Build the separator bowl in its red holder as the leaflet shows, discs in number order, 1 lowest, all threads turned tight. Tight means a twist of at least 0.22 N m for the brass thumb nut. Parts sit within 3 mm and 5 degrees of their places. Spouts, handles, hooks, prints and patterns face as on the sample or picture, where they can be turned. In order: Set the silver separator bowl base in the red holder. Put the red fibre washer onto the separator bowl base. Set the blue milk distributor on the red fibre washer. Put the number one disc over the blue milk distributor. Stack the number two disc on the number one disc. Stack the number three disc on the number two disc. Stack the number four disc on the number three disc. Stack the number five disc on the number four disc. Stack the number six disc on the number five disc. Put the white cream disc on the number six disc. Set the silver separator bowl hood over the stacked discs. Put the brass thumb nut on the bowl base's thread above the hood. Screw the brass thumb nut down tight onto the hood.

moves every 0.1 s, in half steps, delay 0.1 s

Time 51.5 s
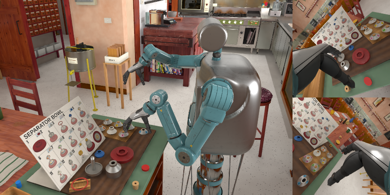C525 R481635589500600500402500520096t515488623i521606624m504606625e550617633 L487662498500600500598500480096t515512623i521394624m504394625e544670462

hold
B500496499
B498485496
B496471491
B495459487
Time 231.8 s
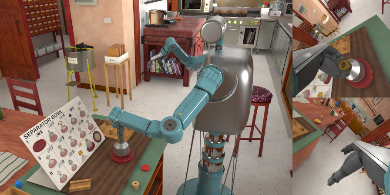C525 R518640657500600500408500540096t515488623i521606624m504606625e589636678 L463688520500600498522499403042t515482625i521424626m504425626e526638460

L499500502502396501500e547546497
L498500499502396501500
L496500498502394501500
L496502498500392500500
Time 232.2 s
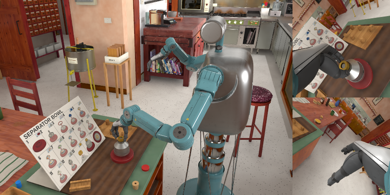C525 R518640657500600500408500540096t515488623i521606624m504606625e589636678 L462688520500600499584500445041t515481625i521425626m504425626e535645458

L496500500500392500500
L498500499498392499500
L500502500498392499500
L500502500498398499500
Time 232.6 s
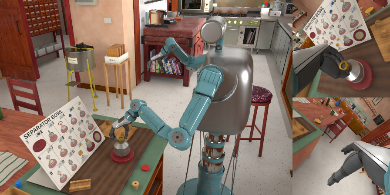C525 R518640657500600500408500540096t515488623i521606624m504606625e589636678 L462688520500600500598500521041t515481625i521425626m504425626e535658473

L501500503498434499500
L501500503496474498500
L502502501
hold
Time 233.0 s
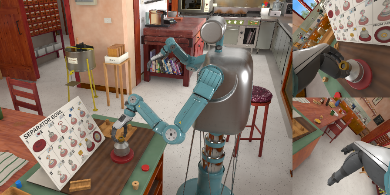C525 R518640657500600500408500540096t515488623i521606624m504606625e589636678 L462687520500600500576500565041t515481625i521425626m504425626e531662488

hold
hold
Lt500493500i500507500m500506500
L501500498
L501500498502502501500i500507500
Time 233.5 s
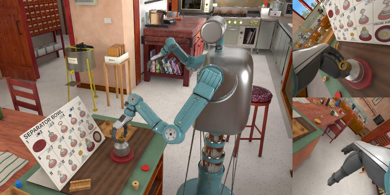C525 R518640657500600500408500540096t515488623i521606624m504606625e589636678 L462688520500600499576500565039t515480625i521426626m504426626e531662488

L498500499502504501500t500499500i500508500m500506500
L498500499500512500500i500503499m500506499
L500500500500526500500m500503499
L502502501500558500500t500489498i500506498m500501499
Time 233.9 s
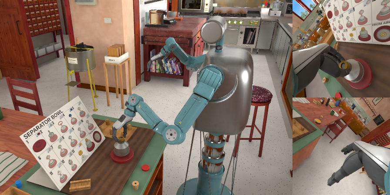C525 R518640657500600500408500540096t515488623i521606624m504606625e589636678 L462688520500600500578500562031t515479625i521433626m504433626e531662486

L502502501500590500500t500483496i500510498m500502499
L502500501500606500500t501480495i500512497m500504499
L502500501501608498500t501480494i499513496m500505498
L500500500501608498500t501481495
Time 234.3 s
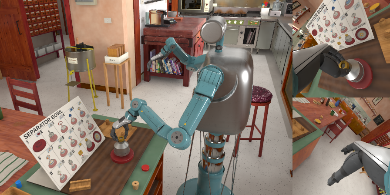C525 R518640657500600500408500540096t515488623i521606624m504606625e589636678 L462688520500600499600500509028t516477625i522434626m504433625e535657470

L500500500500608500500
L503500499502604501500
L501500498503600499500e469444478
L499500497501600498500
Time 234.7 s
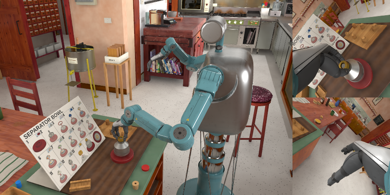C525 R518640657500600500408500540096t515488623i521606624m504606625e589636678 L463688520500600499570499429028t516476624i521434625m504433625e532641456

L499500497500598500500
L498500499502602501500
L498500499501606498500
L500498500501582498500
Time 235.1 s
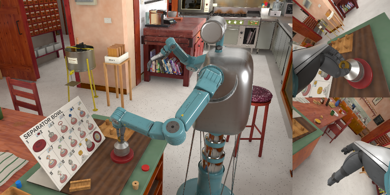C525 R518640657500600500408500540096t515488623i521606624m504606625e589636678 L463688520499600499513500401028t516476625i521434625m504433625e525640462

L499498502500540500500t499481495
hold
hold
L499498502500502500500
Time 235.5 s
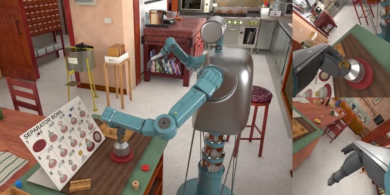C525 R518640657500600500408500540096t515488623i521606624m504606625e589636678 L463688520499600500476500403028t516476624i521434625m504433625e518640469

L497498501500512500500t501473492i500518495m500508498
L500498500500524500500t501470490i499520493m500509497
L500500500500530500500
L499500502500532500500t501470490
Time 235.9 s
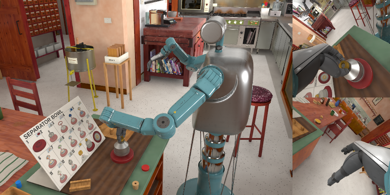C525 R518640657500600500408500540096t515488623i521606624m504606625e589636678 L463688520499600500468500405027t515476624i522434626m504433625e517639471

L497498501498532499500
L499498502498532499500
L499500502500534500500
L499500502500534500500
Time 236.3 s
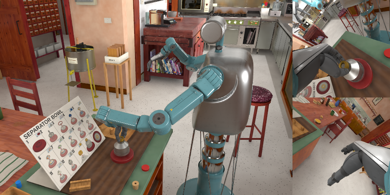C525 R518640657500600500408500540096t515488623i521606624m504606625e589636678 L463688520500600500447500415027t515476625i520434626m504433625e512638477

L499500502500532500500
L499498502500532500500
L499498502499532502500
L499500502500530500500
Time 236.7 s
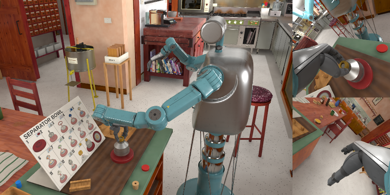C525 R518640657500600500408500540096t515488623i521606624m504606625e589636678 L463688519500600501428500430027t515476625i520434626m504433625e509636483

L499500502498520499500
L499498502
hold
hold
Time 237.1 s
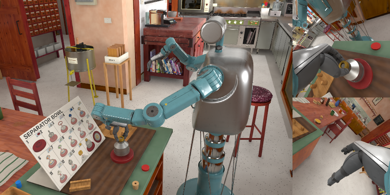C525 R518640657500600500408500540096t515488623i521606624m504606625e589636678 L463688519500600500419500441027t515476625i520434626m504433625e507635487

Lt500484496i500510497m501505498
L499500502500498500500t501500500i500501500m500501500
L499500502500492500500t500501500i500499500m500499500
L500500500500482500500t500501500i500499500m500498500
L499500502500448500500t499501500i500498500m500498500
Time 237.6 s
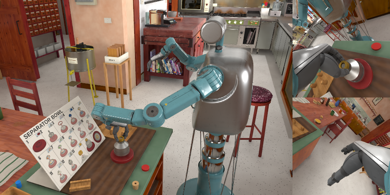C525 R518640657500600500408500540096t515488623i521606624m504606625e589636678 L463688520500600500422500438031t516478625i521432626m504432625e507635485

L499500502500414500500t500502500i499498500m500497500
L500500500500396500500t500505499i500492499m500494500
L500500500500394500500t500504499i500493499e569514407
L500500500502394501500t500501500i501496500
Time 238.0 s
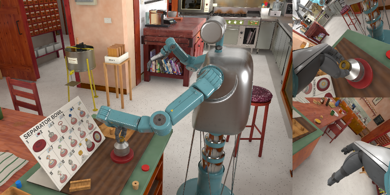C525 R518640657500600500408500540096t515488623i521606624m504606625e589636678 L463688520500600499473499404039t515481624i520428625m504428625e519640469

L499500502502394501500
L499500502502394501500
L501500503502398501500t500499500e552524472
L499500502502398501500e552556504
